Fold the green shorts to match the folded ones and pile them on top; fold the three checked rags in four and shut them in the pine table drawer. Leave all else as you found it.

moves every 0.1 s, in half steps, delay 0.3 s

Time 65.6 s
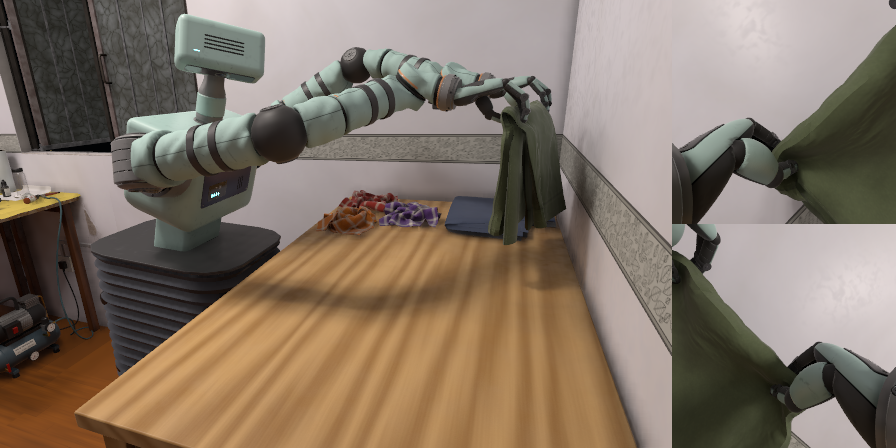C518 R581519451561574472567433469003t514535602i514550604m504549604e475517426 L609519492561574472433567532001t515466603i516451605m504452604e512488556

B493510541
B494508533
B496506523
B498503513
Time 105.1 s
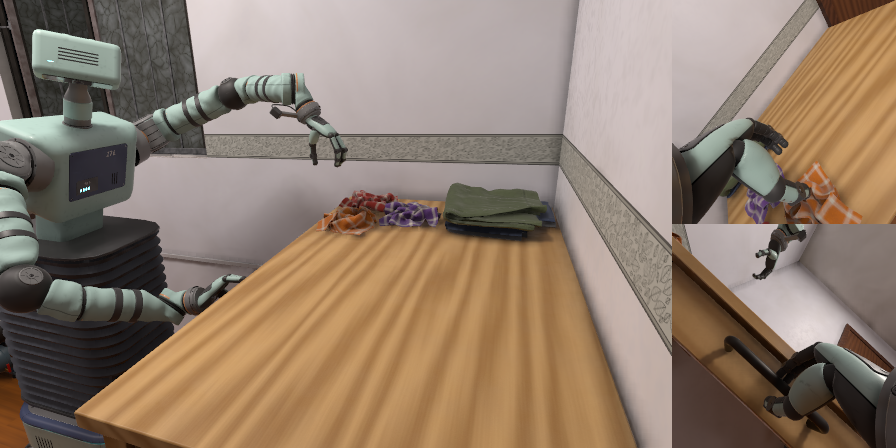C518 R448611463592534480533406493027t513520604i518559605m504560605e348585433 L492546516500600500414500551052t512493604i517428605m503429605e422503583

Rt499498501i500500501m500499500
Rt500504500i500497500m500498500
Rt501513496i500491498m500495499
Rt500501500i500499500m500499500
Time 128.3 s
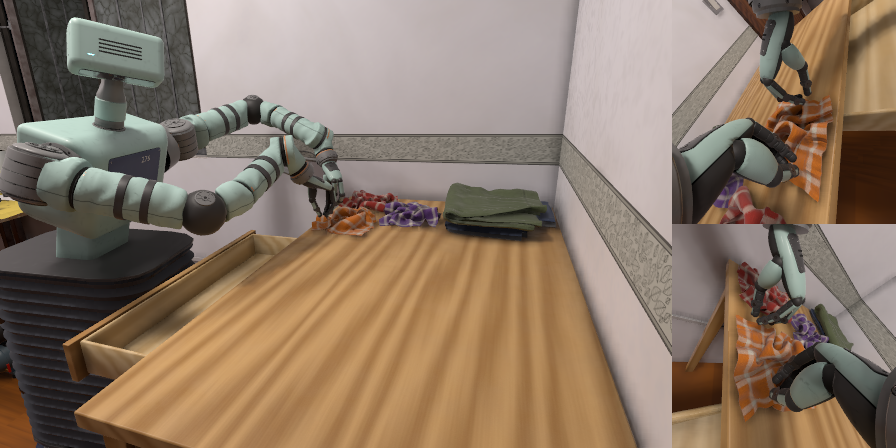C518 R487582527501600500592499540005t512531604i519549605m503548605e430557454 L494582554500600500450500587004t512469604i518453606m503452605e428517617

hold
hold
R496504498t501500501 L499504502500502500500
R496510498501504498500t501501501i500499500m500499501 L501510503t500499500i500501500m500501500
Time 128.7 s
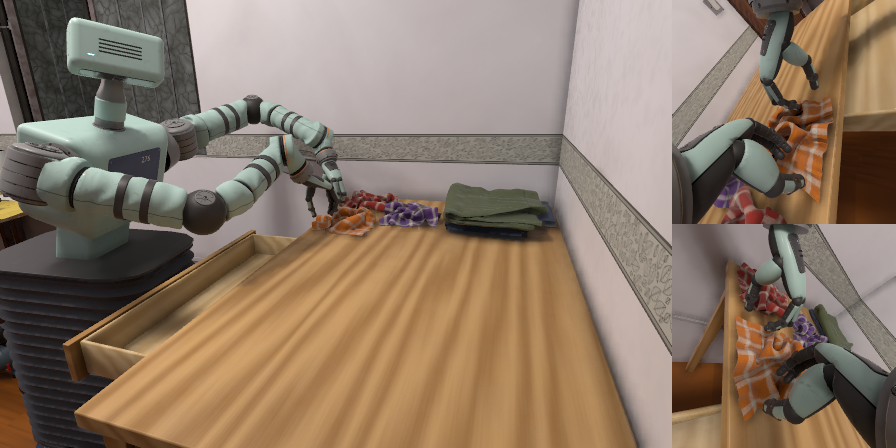C518 R487582527501600500592499540035t512516604i519563606m503563605e430557454 L494582554500600500450500587034t512483604i518437605m503437605e428517617

R497516496503506495500m500499500 L503516504499504497500e507504495
R497520496504506493500t500501500m501500500 L504520504497504496500i500502500m500502500
R497520496504508493500t500501500m500499500 L503520504496504498500
R496518498503506495500 L501518503
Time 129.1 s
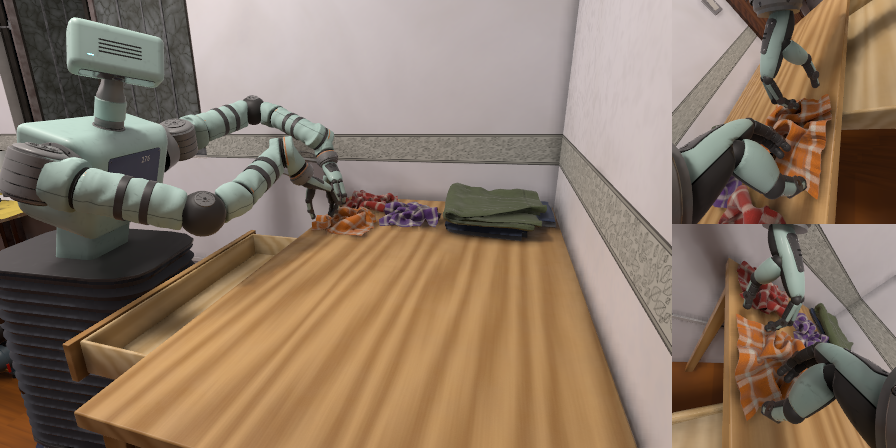C518 R487583527501600500592499539037t513514605i518564606m503564605e430558454 L495583555500600500451500587036t513485604i518436605m503436605e428517617

R496516498t500501500 L497516501
R496514498 L498512499
R496510498 L498508499
R498506499 L498506499
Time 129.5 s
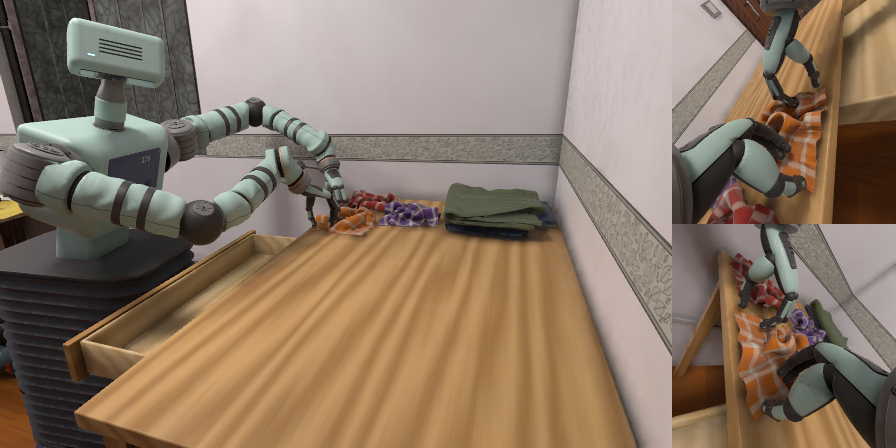C518 R487588527506600502594493534035t513515605i518563606m503563605e428563453 L496588556501600498453503588034t513484604i518438605m503438605e429519617

R499506497500502500500 L496504498
R499506497
L499502497
hold
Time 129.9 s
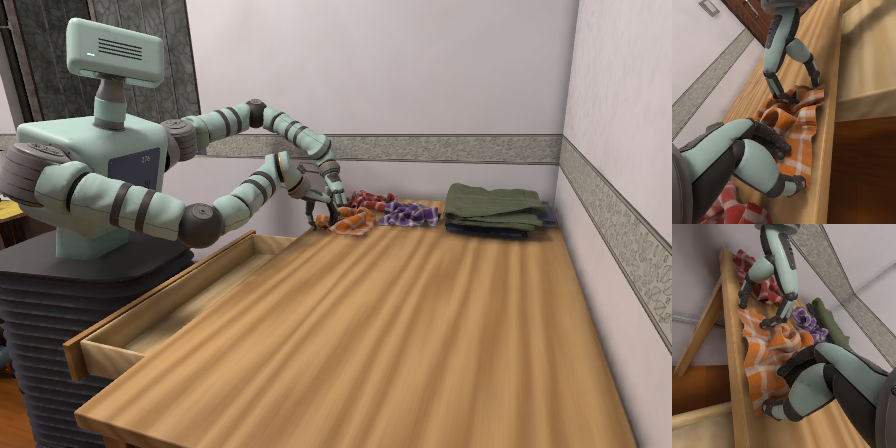C518 R487590527506600503594493534034t512516605i518563606m503562606e428564453 L496591556501600498453503588034t513484604i518438605m503438605e430520617

hold
R499506497502500492500 L498502499495500497500t501499500
R499506497504500488500 L499500502493500496500
R499506497502500492500
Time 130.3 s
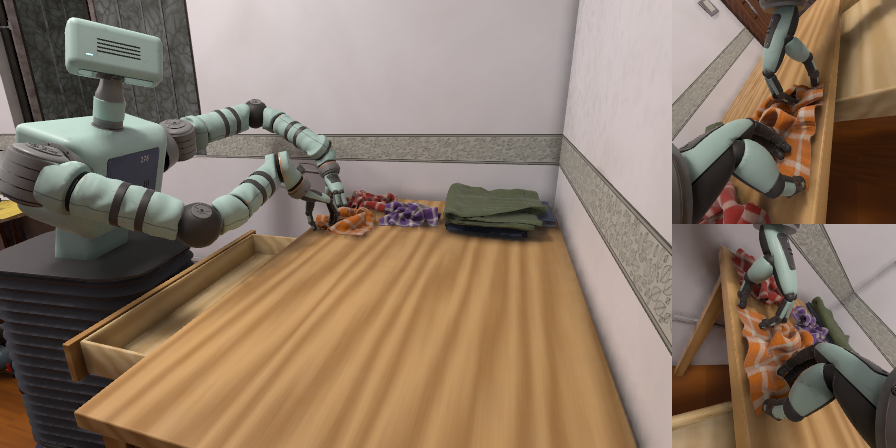C518 R487591526506600502594494534033t512517604i518563606m503562606e428564453 L496591556501600498453502588034t512484604i518438605m503438605e430520616

hold
R501508498501500498500 L499502497498500499500
Rt500503499i500497499m500498499 Lt500498500i500501500m500501500
Rt501512498i500491498m500495499 Lt501490499i500506499m500504499
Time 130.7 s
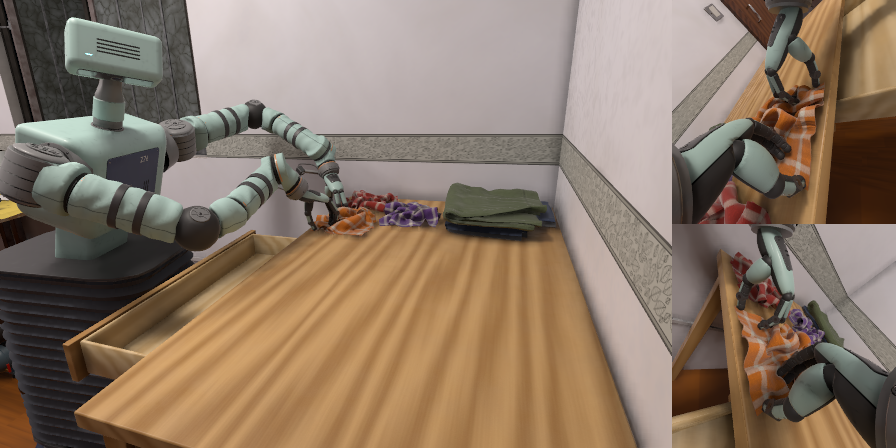C518 R487590526511599504593489534034t513516604i518563606m503562606e427565452 L496591556503600495453506588033t513484604i518438605m503438605e430521617

Rt502520495i499487497m500493498 Lt501497500i500501500m500501500
Rt502521494i499487497m500493498 Lt501489498i499507499m500504499
Rt502520493i499487496m500492497 Lt500500501i500500501m500501500
Rt500508498i500493498m500495499 Lt500495499i500503499m500502499
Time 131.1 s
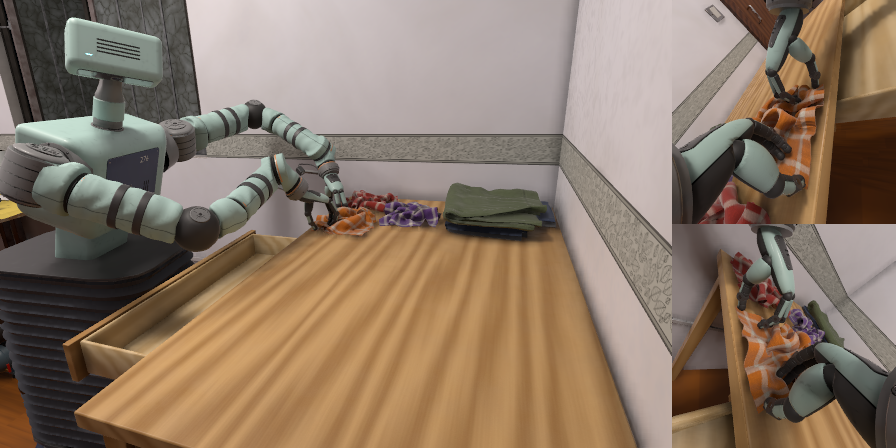C518 R487591526511599504593488534025t513522603i518558604m503559605e427565451 L496591556503600495453506588028t513481604i518441605m503440605e429521617

Rt500499502i500498500m500498501 Lt499504501i500498500m500500501
Rt499495503i500499501
Rt499494503i500500501 Lt500505502i500498501m500499501
Rt499495502m500500501 Lt500499500i500501500m500501499
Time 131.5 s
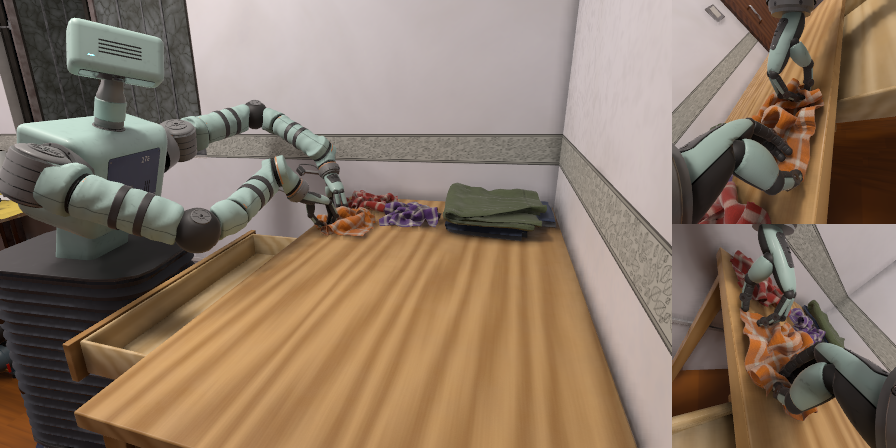C518 R487592526511599504593488534001t514538599i517550603m503552602e427566451 L496591556503600495454506588021t513477604i518443605m503442605e429521617

Rt499493502i501503501m500502501 Lt501489497i500508498m500505498
Rt499490502i501506501m500504501 Lt502480493i500514496m500509497
Rt499489503i501507502m500505501 Lt502483494i500511497m500507498
R496500498t499488503i500507502 Lt501492498i500505499m500504499
Rt500487503i500506501 Lt499516505i500490503m500494502
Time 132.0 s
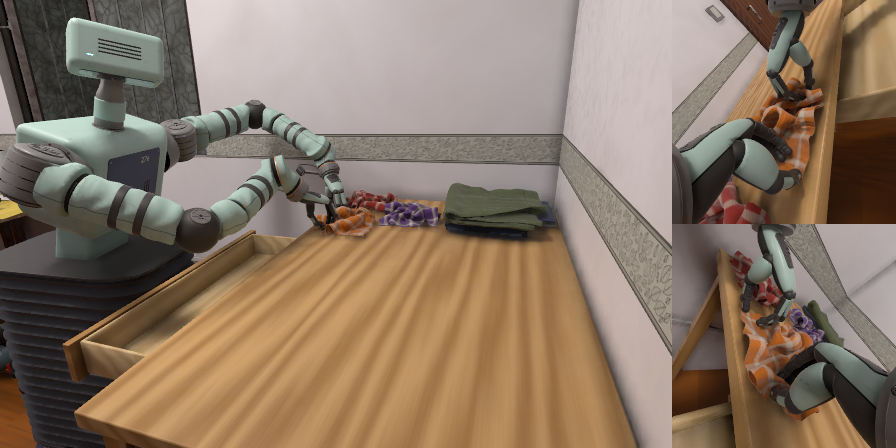C518 R487591526512599504593488533007t513532602i517550604m503553605e427566451 L496591556503600495454506588015t513473603i518446604m503444604e429521617

Rt500486502
Rt500485502i500501500
Rt499485502i500499500 Lt499510502i500497501m500498501
Rt499486502i500498500 Lt499508501
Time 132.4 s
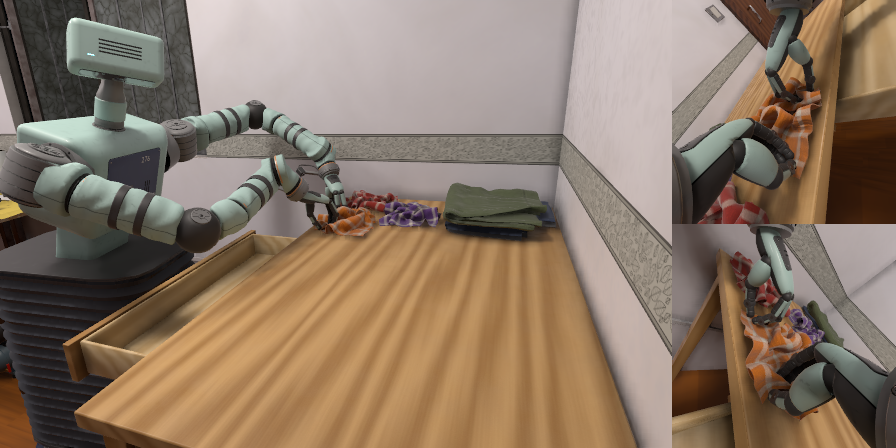C518 R487591526512599504593488533017t513528603i518558606m503557605e427566451 L496592556503600494454506588007t514467602i518448604m503446604e429521617

Rt499496501i500498499m500499499 Lt499504501i500502500m500502500
Rt500506499i500494498m500497499 Li500502500
Rt501515496i499489497m500494498 Lt500503502
Rt502523492i499485496m500492498
Rt502520492i499488496m501493498
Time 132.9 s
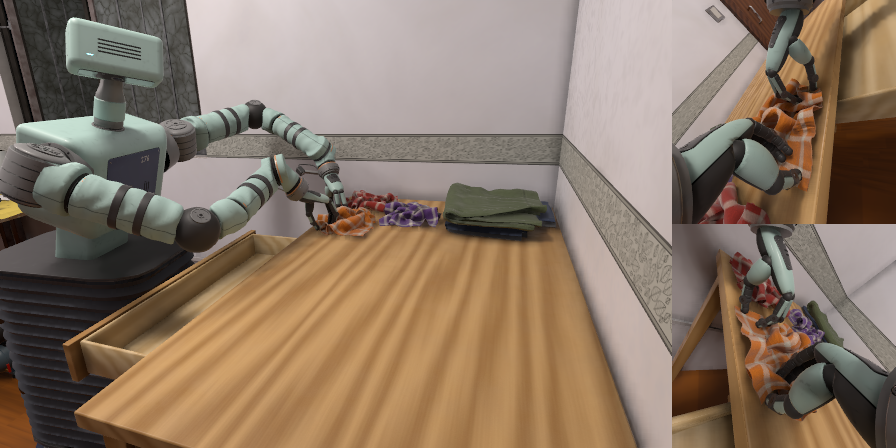C518 R487591526511599504593488533021t513523604i518557605m503557605e427565451 L496591556503600494453506588020t513476604i518443605m503443605e429521617

Rt499488504i501508503m500503502
Rt499484504i501509503m500506502 Lt499504501
Rt499482504i501511503m500507502
Rt499483503i501509502m500503501
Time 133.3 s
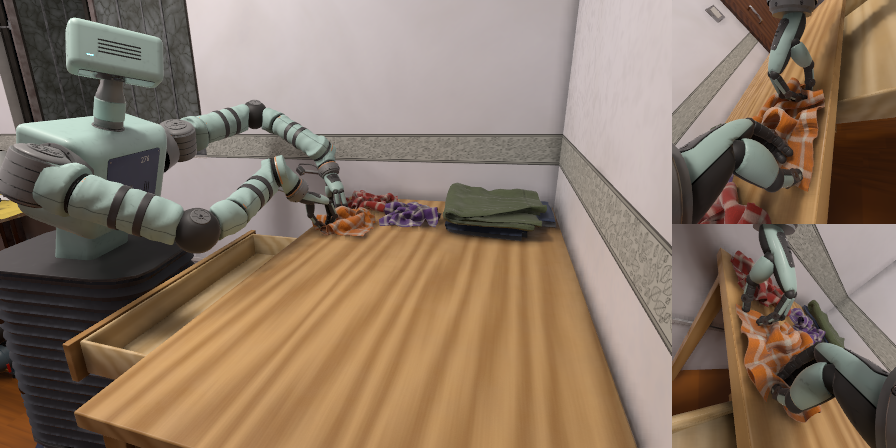C518 R487591526511599504593488534001t514536601i517548603m503550603e427566451 L496591556503600495453506588018t513476605i518445605m503445605e429521617

Rt499484503 Lt499505500
Ri500499500m500499500
Rt499486502i500496499
Rt499487502 Lt499505501
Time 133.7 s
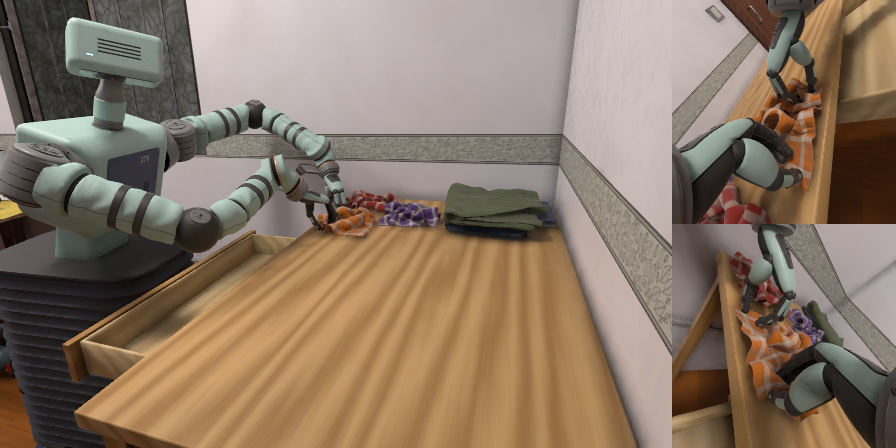C518 R487591526512599504593488533017t513528603i518558606m504556605e427566451 L496591556503600495453506588018t513475605i518445605m503445605e429521617

Rt499487501 Lt499505501
L497502501498500499500
L497504501493500496500t499506501
Rt500499500i499498500m500499500 L497504501489500495500t500501500i500501500
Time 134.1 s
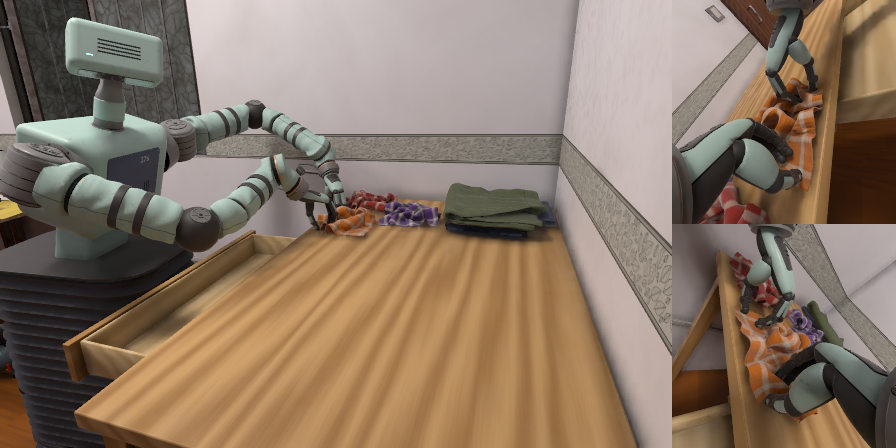C518 R487590526511599504593488534020t513523605i518556606m504556606e427565451 L496591556503600495453506588019t513476604i518445605m503445605e429521617

Rt501511497i499493498m500496498 L499504502491502496500t501493498i500506498m500503499
Rt502520494i499488496m500493497 L499504502493500496500t500497500i500503500m500504500
Rt504529489i499484493m500491496 L500504500493500496500t501494499i500504499m500502500
Rt503523490 L498502499493500496500t500504502i500498501m500500501
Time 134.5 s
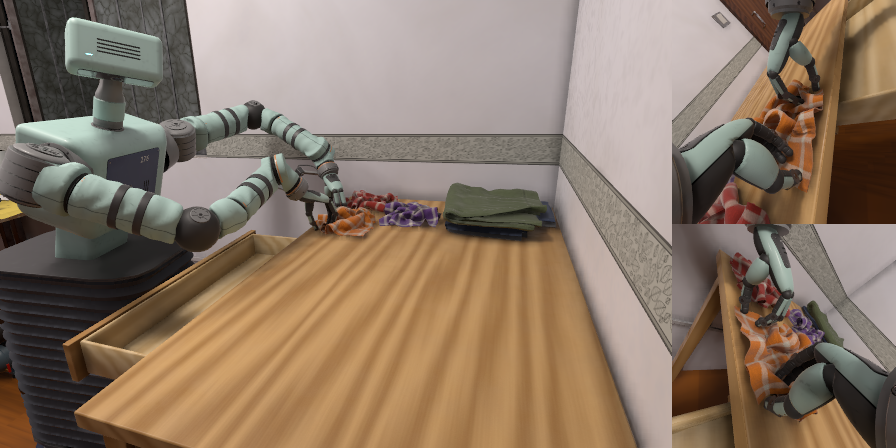C518 R487590526511599504593488534023t512520605i518555605m504555606e427565451 L496591556506599490454511588019t512476604i518445605m503445605e428522619

Rt503520491i500488495m500494498 L496502498496500496500t500501501i500503500m500504500
Ri500487495 Lt499501502i500503501
Rt503519490i500486494m500494498 L497502496498500499500t499500501m500505500
Rt502520489i499484493m501493497 Lt500499501i500505500m500505500
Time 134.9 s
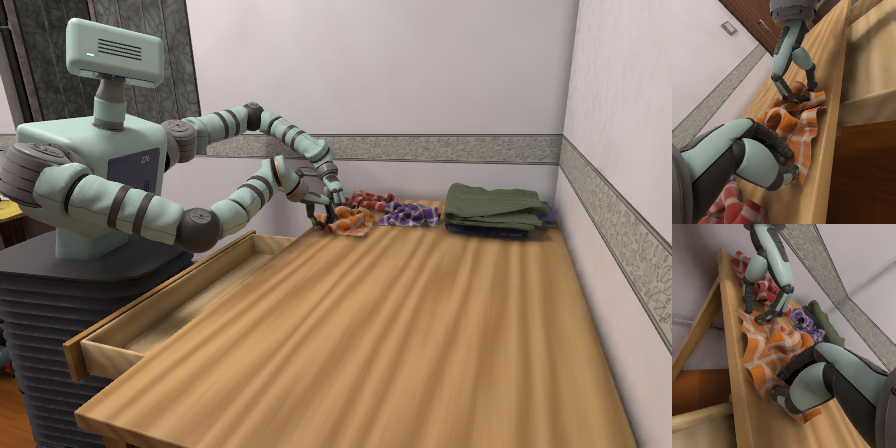C518 R487592526511599504593488534001t513535601i517547602m503549603e427566451 L496591556508599485454517587009t513470603i518449605m503447605e427523620

Rt502521489m501492497 Lt500498501i500506500m500505500
Ri498483493 Lt500498501i500506500m500505500
Lt500498501i500506499m500505500
Rt503522488 Lt500497500i500507498m500505500
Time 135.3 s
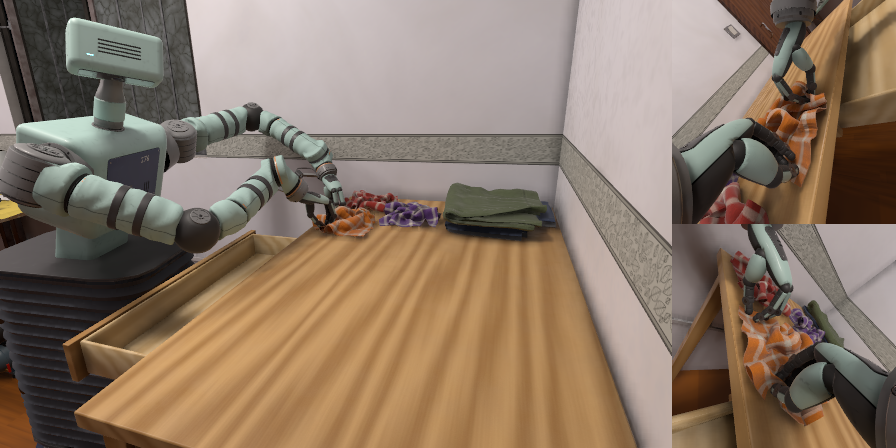C518 R487591526512599504593488534000t514536601i519548603m503548603e427566451 L496591556509598484454519587004t513469604i518451606m503452605e426523620

Rt504523488i501482492m500492497 Lt500496500m500505500
Lt500495500
L499500497t500495500
Rt503524487i499482491m500492496 L499496497t501492498i499505498m500503498
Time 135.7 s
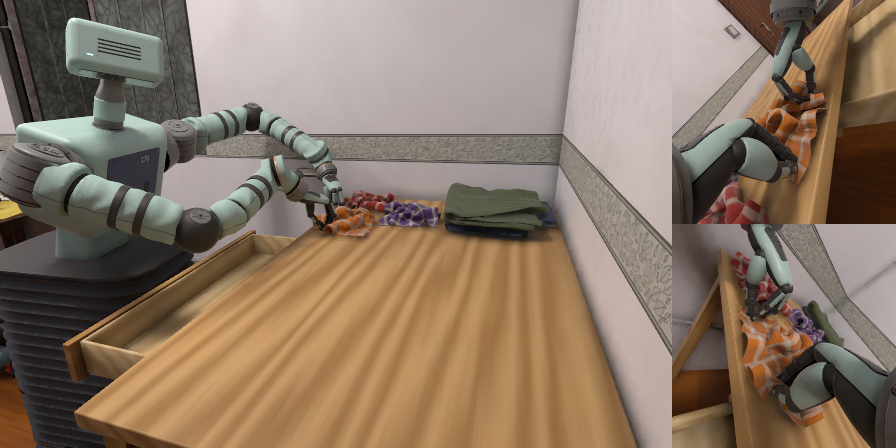C518 R487591526512599504593488534000t512535602i515547604m504547603e427566451 L496591556510598484454519587000t513465605i518457606m503458606e426523620

L499488497t502482492i498514494m501508496
L499478497t504469484i496521488m501512493
L496472498498498499500m501511494
Ri499481491 L491474500494492495500t503483492i499510495m500502497
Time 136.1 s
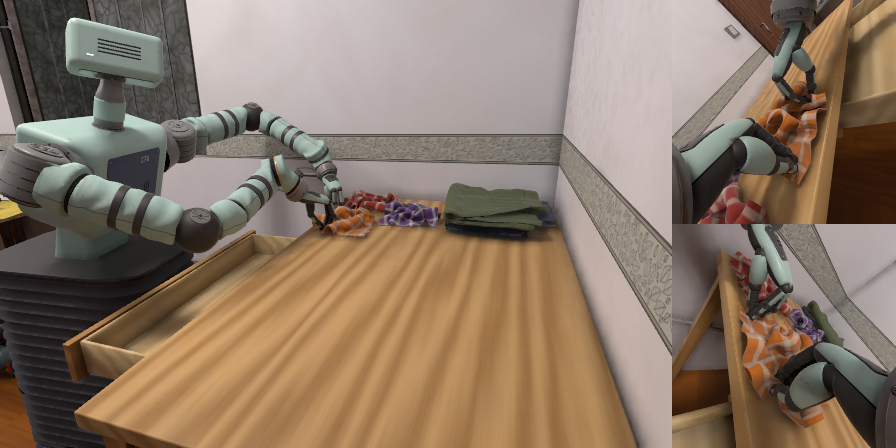C518 R487591526512599504593488534000t514535602i518547604m504546604e427566451 L496591556509598484454519587000t512464606i518458606m503460606e426523620

L487476504487486491500t502497498i500500499m500496499
Rm501492497 L480480508483482489500t501511500i501489501m500490500
L477482511484480487500t502506501i501498500m500495500
Rt503525487 L475484510486482488500t501511501i500493500m499491501
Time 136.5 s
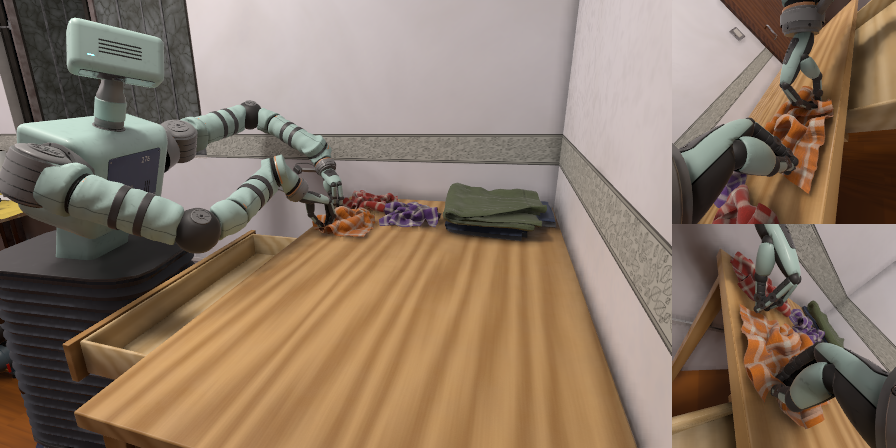C518 R487591526512599504593488534000t513535602i517547604m503546603e427566451 L495586556512598482452522585000t511460604i518460604m504461605e424521621

Rm500492496 L478488509485484490500t500504500i500498500m500497500
L484492505488486492500t500508500i500493500m500492500
Rm500491496 L489496504492488494500t500511500i500489500m500489500
L492498503492490494500t500516500i500484500m500487500
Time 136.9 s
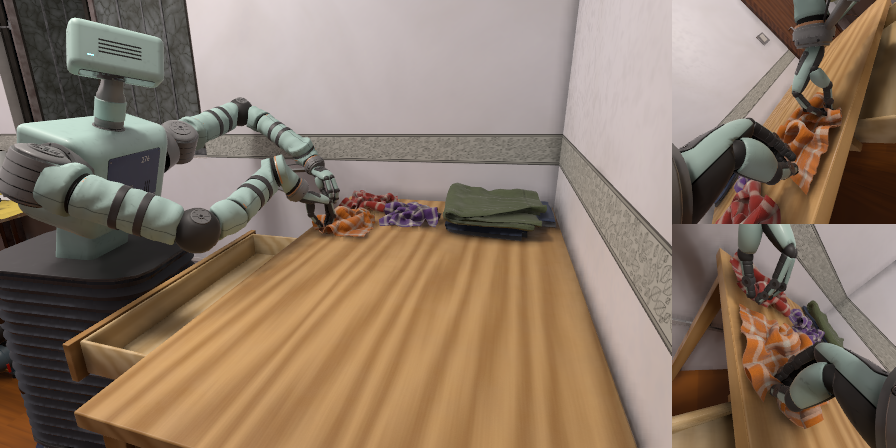C518 R487591526512599504593488533000t514535602i519546604m504545604e427566451 L491582558523593473444536574002t513468604i518453605m504453605e415518626

L492498503490490493500t500502500i500499500m500499500
L492502503487488487500t500502500i500498500m500498500
Rt503526486 L493506505485484481500t500501500i500500499m500499500
L495514506485480481500t500509500i500491500m500491500
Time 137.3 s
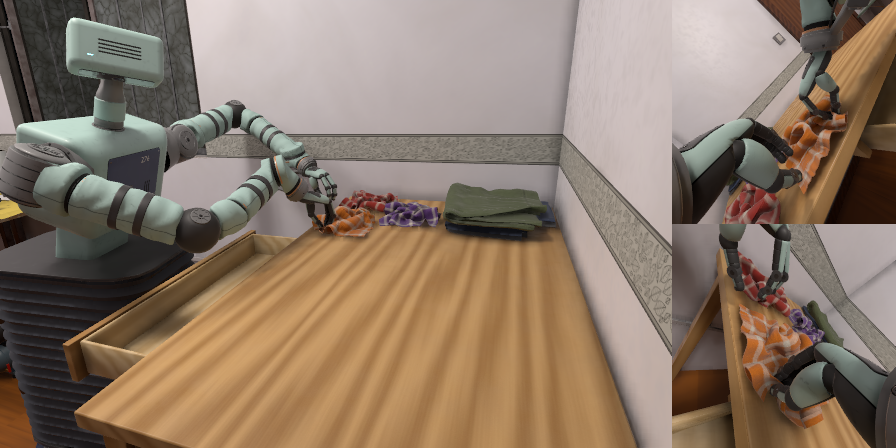C518 R487591526512599504593488534000t514535603i519547605m504545604e427566451 L489581559531590469439544566024t512479605i518442605m503442605e409521629

L496520504485480481500t500502500i500498500m500498500e469594509
Ri497480491 L496522503487484482500t500505500i500495500m500495500e472588502
Re503494499 L496522500488486485500t500502500i500499500m500498500e475580496
L496518498490490488500t500508500i500492500m500492500
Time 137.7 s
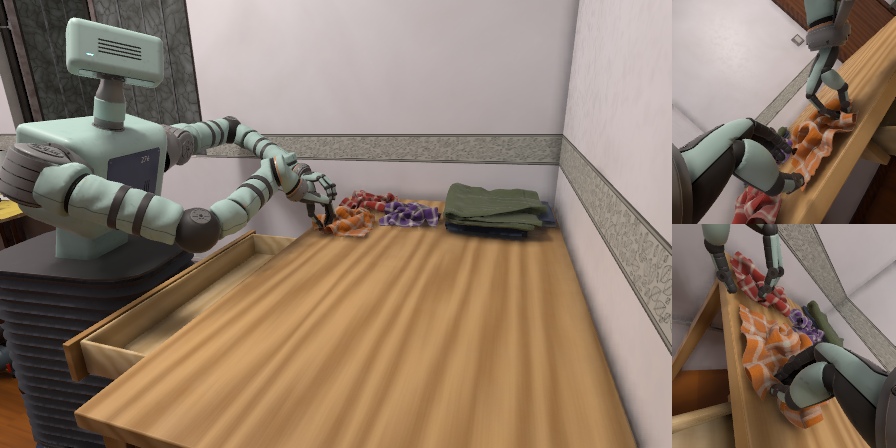C518 R487591526512599504593488534000t514535603i519547605m504545604e427566451 L489583560545582464438558553031t512482605i518439605m503439605e402537633

Ri497480490m500491495 L497512496495494493500t500512500i500488500m500488500
Rt503527485 L498504499497496496500t500513500i500487500m500487500
L498498499
hold
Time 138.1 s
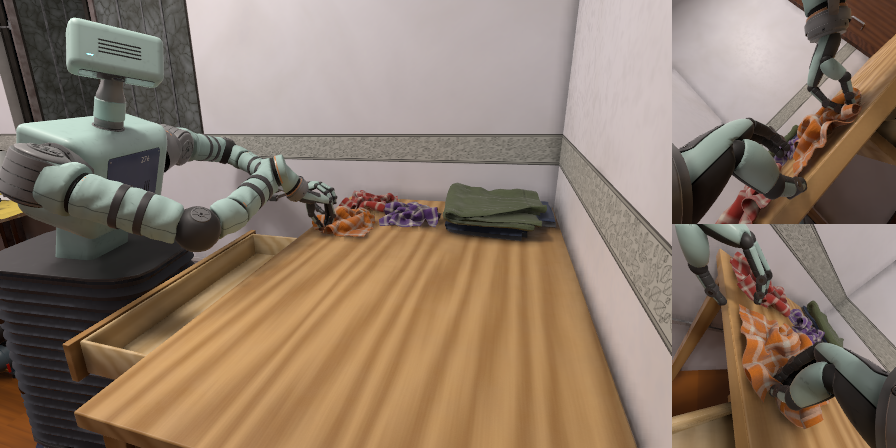C518 R487591526512599504593487534000t514535603i519546605m504545604e428565451 L489588560558572462440569540040t512487605i518434605m503434605e396554633

hold
L498504499
L501512498
L501518498
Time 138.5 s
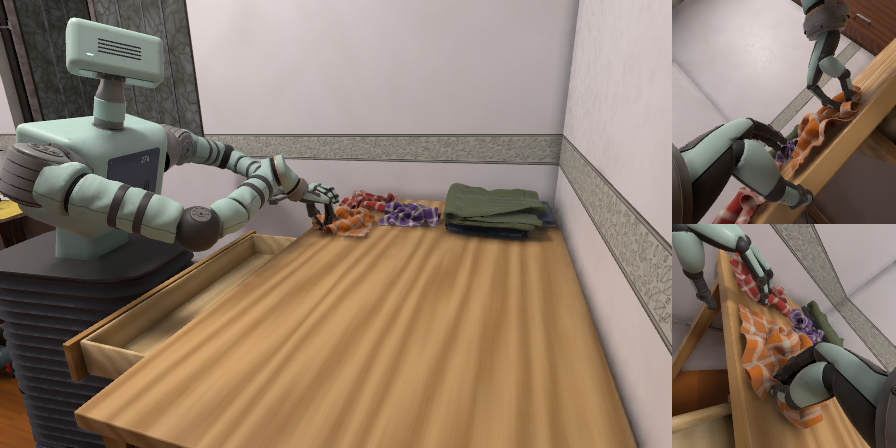C518 R487591526512599504593487533000t514535603i519546605m505545604e428565451 L489589560560571462440571538065t512499605i518422605m503421606e395556632

L500522500
L498522499
L499518497
L501514498
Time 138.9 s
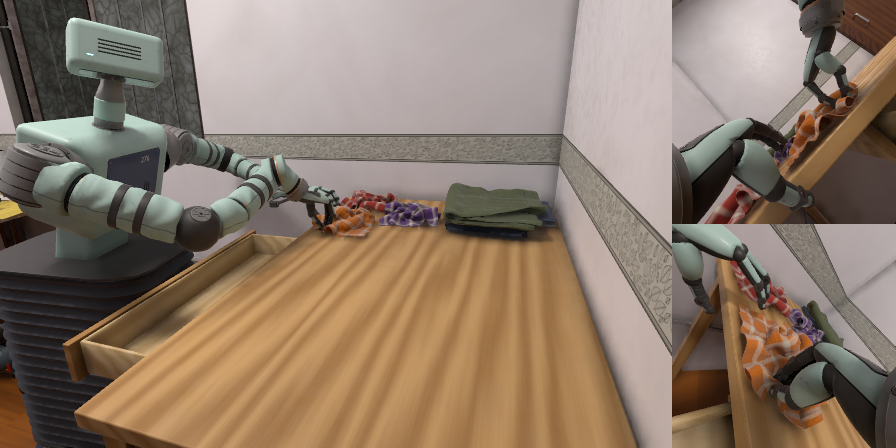C518 R487591526512599504593488533000t514535603i519546605m505545604e428565451 L489592560560571462440571538066t512500605i518421605m503421605e395560631

L500510500
L498508499
L498506499
L500502500
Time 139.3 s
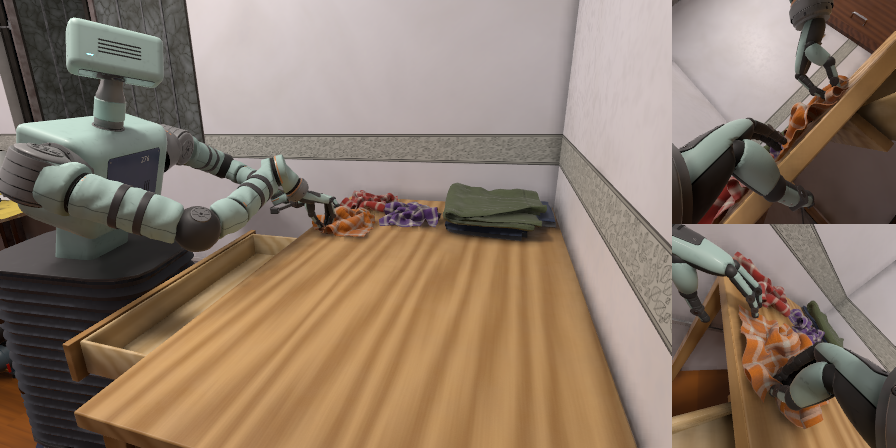C518 R487591526512599504593488533000t514535603i519546605m505545604e428565451 L489597560560571462440571538066t512500605i518421605m503421605e394565630

L500500500
Lm500501500
hold
hold
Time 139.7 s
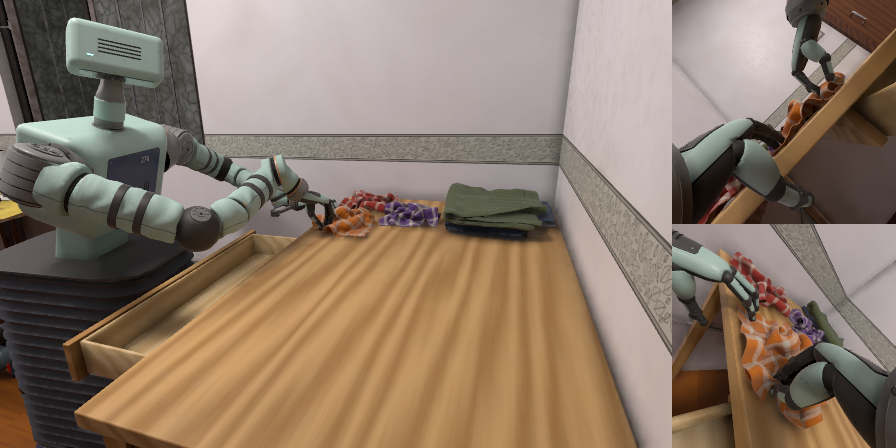C518 R487591526512599504593488533000t514535603i519546605m505545604e428565451 L489598560560571462440571538067t512500605i518421605m503421605e393567629

Li499501500
L496496498t501499500i500501500m500500499
L495494502t501492501i500506501m500503500
L494492504t500498500i500502500m500502500
L492490503t500496500i500505500m500505500
L489492504t500493499i500509499m500510500
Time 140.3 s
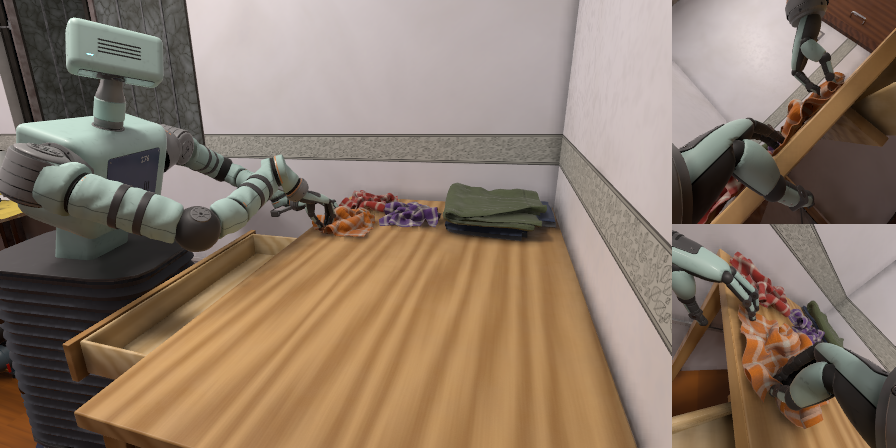C518 R487591526512599504593487533000t514535603i519546605m505545604e428565451 L489599560560571462440571538067t512500605i518421605m503421605e393567629

L489492504t500496500i500503500m500502500
L491490504t500487499i500508500m500505500
L491490504t500499500i500504500m500503500
L492490503t500494500i500509500m500510500
